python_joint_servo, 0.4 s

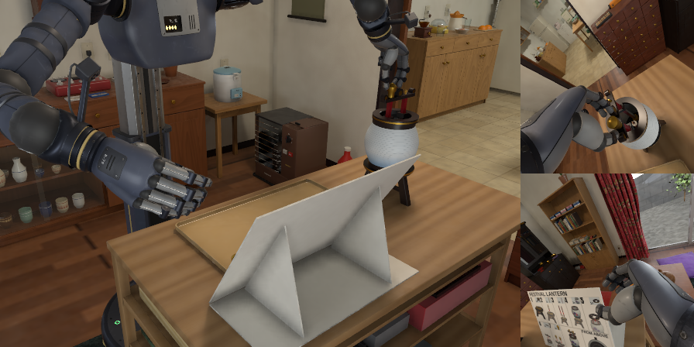R joints 37 52 -20 66 -71 52 -171, 654 -380 326, 18 86 -48, 98 -20 1, 34, tips 15 23 125, 21 71 125, 4 71 125, -12 72 122, -28 74 109. L joints 104 44 -113 94 72 -102 133, 559 339 332, 0 0 -100, -8 -100 0, 32, tips 15 -23 124, 24 -70 125, 6 -71 125, -10 -40 66, -21 -39 59. Torso joints 837. Base. Camera 1157 -756 618, -64 65 -41, 71 70 1
right.servo_j([0.640, 0.900, -0.354, 1.149, -1.246, 0.912, -2.985])
right.gripper.move(0.034)
right.move_thumb(0.015, 0.023, 0.125)
right.move_index(0.021, 0.071, 0.125)
right.move_middle(0.004, 0.071, 0.125)
right.move_ring(-0.012, 0.072, 0.122)
right.move_little(-0.028, 0.074, 0.109)
left.servo_j([1.815, 0.773, -1.968, 1.641, 1.258, -1.779, 2.316])
left.gripper.move(0.032)
left.move_thumb(0.015, -0.023, 0.124)
left.move_index(0.024, -0.070, 0.125)
left.move_middle(0.006, -0.071, 0.125)
left.move_ring(-0.010, -0.040, 0.066)
left.move_little(-0.021, -0.039, 0.059)
torso.move(0.837)
base.move(0.000, 0.000, 0.000)

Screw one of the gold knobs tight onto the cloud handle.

right.servo_j([0.638, 0.901, -0.354, 1.152, -1.246, 0.911, -2.984])
right.move_thumb(0.015, 0.022, 0.125)
right.move_little(-0.027, 0.074, 0.109)
left.servo_j([1.802, 0.767, -1.969, 1.628, 1.253, -1.768, 2.314])
left.gripper.move(0.023)
left.move_thumb(0.015, -0.028, 0.124)
left.move_index(0.024, -0.066, 0.125)
left.move_middle(0.006, -0.066, 0.125)
left.move_little(-0.021, -0.040, 0.059)
